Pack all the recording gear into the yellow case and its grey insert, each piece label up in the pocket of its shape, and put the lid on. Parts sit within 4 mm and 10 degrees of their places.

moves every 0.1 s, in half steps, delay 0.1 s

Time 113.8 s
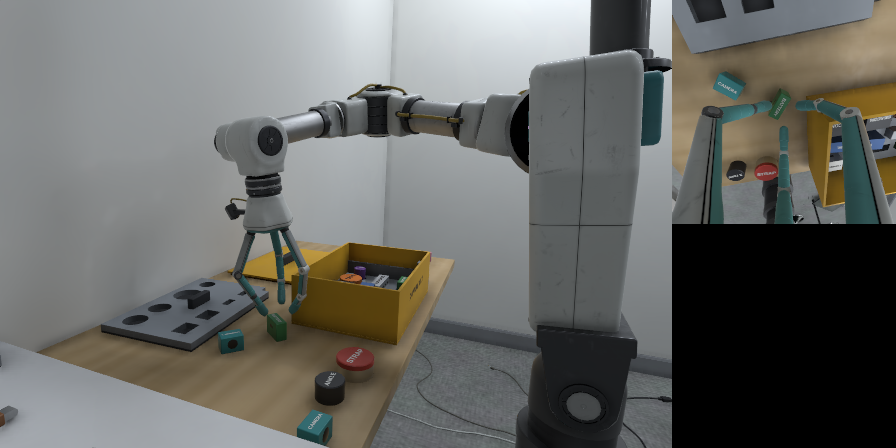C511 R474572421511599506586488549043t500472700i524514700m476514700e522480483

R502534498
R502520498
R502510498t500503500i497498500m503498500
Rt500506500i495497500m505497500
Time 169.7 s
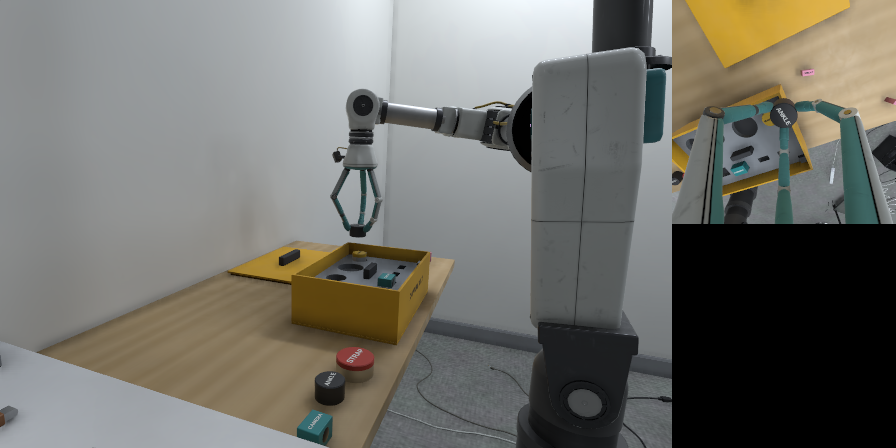C511 R512549496500600501597500526036t500475699i521512699m479512699e600486505

R455498356498486500500t500507498i490493497m508494497
R455496356498488500500
R457496356498490500500t500508498i489493496m509494497
R457498358498492500500t500508499i490494497m509495498e396474491
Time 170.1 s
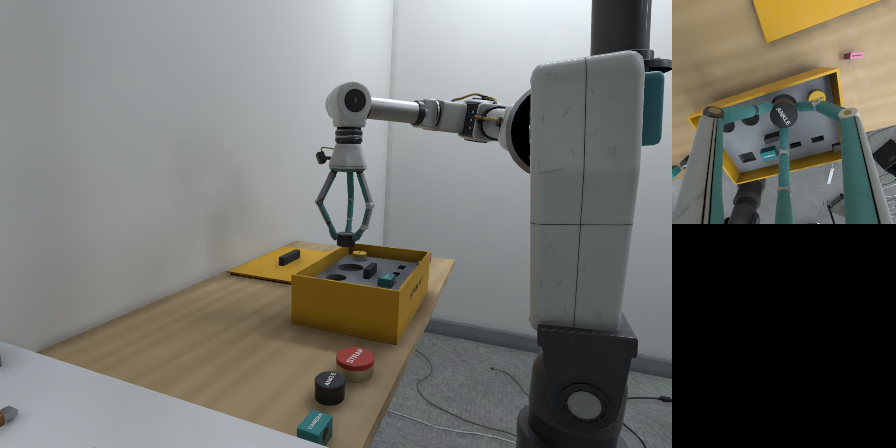C511 R504550471500600500594500534037t500475699i522512700m479512699e585481506

R458498367
R465498379500496502500
R472498404
R481502432
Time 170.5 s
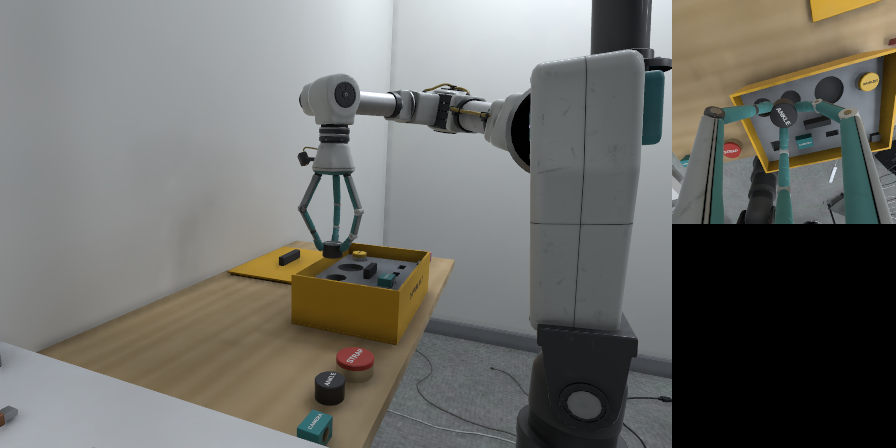C511 R496550448500600500593500537037t500475700i521513699m478512699e565476503

R490506461498500500500
R496510479
R499510492
R500510496
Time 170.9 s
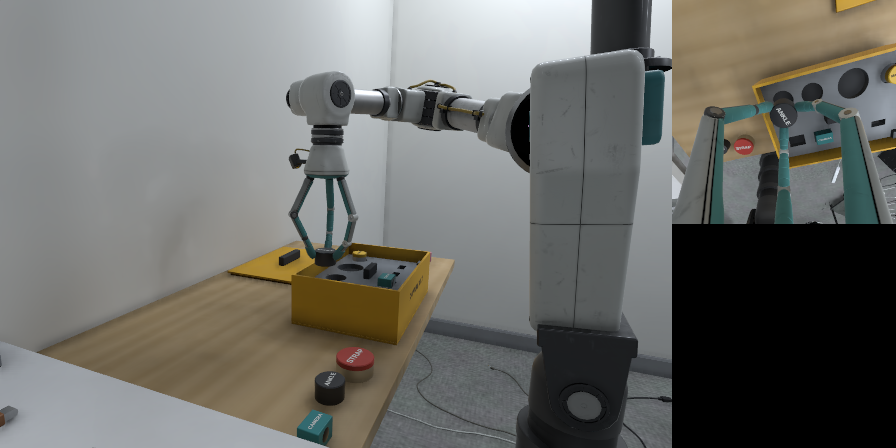C511 R494551439500600500593500538037t500475700i521513699m478513699e557476501

hold
R502502498
hold
hold
